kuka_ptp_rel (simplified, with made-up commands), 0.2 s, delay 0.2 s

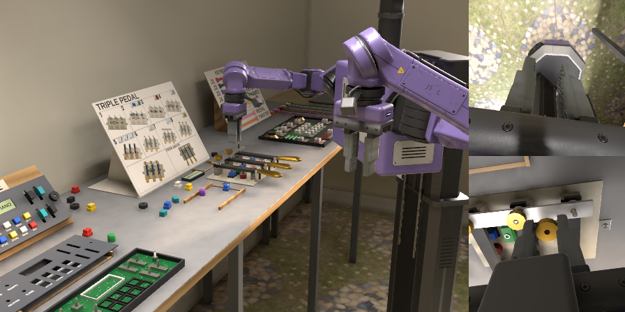R joints 148 102 37 125 43 121 -160, 378 -405 95, 2 2 -100, -56 -83 -2, 25. L joints 99 103 113 123 2 -164 -44, 309 441 265, 0 0 -100, 61 -79 0, 27. Torso joints 686. Base. Camera 737 1379 597, -19 -94 -30, -98 20 0

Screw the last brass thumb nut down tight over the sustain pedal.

R: PTP_REL {A1 -4.64, A2 -0.60, A3 3.76, A4 -0.07, A5 1.93, A6 -2.06, A7 0.50}
R: GRIP(0.3)
L: PTP_REL {A1 -0.10, A2 -0.01, A3 0.18, A4 0.11, A5 0.13, A6 -0.05, A7 0.18}
